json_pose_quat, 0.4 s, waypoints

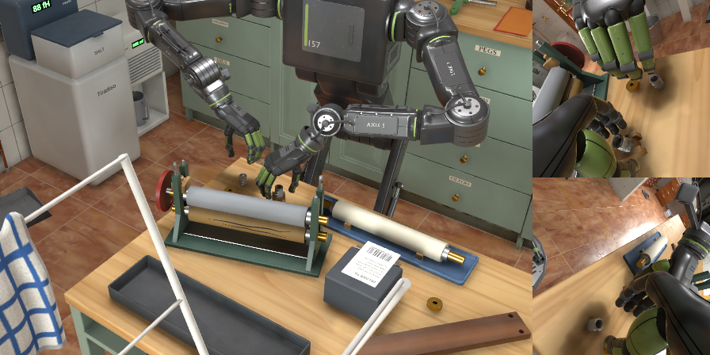R 377 -113 86, 20 2 -98, -16 99 -2, 41, tips 15 19 125, 21 75 126, 4 76 126, -13 75 122, -27 78 110. L 416 9 48, 2 -1 -100, -54 84 -2, 42, tips 15 -18 125, 21 -75 125, 4 -75 125, -12 -76 122, -28 -78 110. Base. Camera 1567 557 1011, -72 -37 -59, -45 89 0
{"right": {"position": [0.377, -0.113, 0.086], "rotation": [0.103, -0.081, 0.991, 0.001], "gripper": 0.041, "thumb": [0.015, 0.019, 0.125], "index": [0.021, 0.075, 0.126], "middle": [0.004, 0.076, 0.126], "ring": [-0.013, 0.075, 0.122], "little": [-0.027, 0.078, 0.110]}, "left": {"position": [0.416, 0.009, 0.048], "rotation": [0.007, -0.284, 0.959, -0.008], "gripper": 0.042, "thumb": [0.015, -0.018, 0.125], "index": [0.021, -0.075, 0.125], "middle": [0.004, -0.075, 0.125], "ring": [-0.012, -0.076, 0.122], "little": [-0.028, -0.078, 0.110]}, "base": [0.000, 0.000, 0.000]}

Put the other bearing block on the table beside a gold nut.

{"right": {"position": [0.439, -0.122, 0.152], "rotation": [0.102, -0.081, 0.991, 0.005], "gripper": 0.039, "thumb": [0.015, 0.020, 0.125], "index": [0.021, 0.074, 0.126], "middle": [0.004, 0.074, 0.126], "ring": [-0.013, 0.074, 0.122], "little": [-0.028, 0.076, 0.110]}, "left": {"position": [0.414, -0.002, 0.100], "rotation": [0.006, -0.237, 0.971, -0.005], "gripper": 0.031, "thumb": [0.016, -0.027, 0.124], "index": [0.021, -0.071, 0.125], "middle": [0.004, -0.073, 0.125], "ring": [-0.012, -0.071, 0.122], "little": [-0.028, -0.073, 0.110]}}
